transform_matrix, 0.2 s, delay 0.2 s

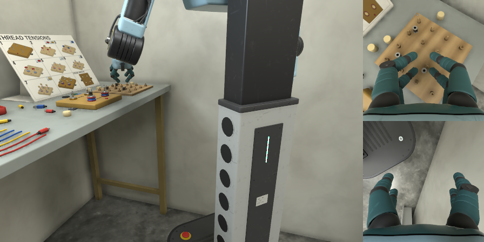R 134 -261 528, 22 -1 -98, 88 -42 20, 112, tips 19 -66 131, 19 66 131, -19 66 131, -19 -66 131. L 524 262 911, 63 -10 -77, -15 -99 0, 23, tips 19 19 131, 19 -19 131, -19 -19 131, -19 20 131. Base. Camera -653 503 1076, 86 -40 -31, -42 -91 -1
right matrix: 0.415 0.883 0.218 0.134 0.906 -0.423 -0.012 -0.261 0.081 0.203 -0.976 0.528; gripper: 0.112; thumb: 0.019 -0.066 0.131; index: 0.019 0.066 0.131; middle: -0.019 0.066 0.131; ring: -0.019 -0.066 0.131
left matrix: 0.759 -0.153 0.633 0.524 -0.120 -0.988 -0.095 0.262 0.640 -0.004 -0.768 0.911; gripper: 0.023; thumb: 0.019 0.019 0.131; index: 0.019 -0.019 0.131; middle: -0.019 -0.019 0.131; ring: -0.019 0.020 0.131
base: 0.000 0.000 0.000

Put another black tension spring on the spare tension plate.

right matrix: 0.415 0.883 0.218 0.134 0.906 -0.423 -0.011 -0.260 0.082 0.203 -0.976 0.528
left matrix: 0.756 -0.158 0.635 0.525 -0.119 -0.987 -0.103 0.260 0.643 0.003 -0.766 0.904; middle: -0.019 -0.019 0.130; ring: -0.019 0.019 0.130
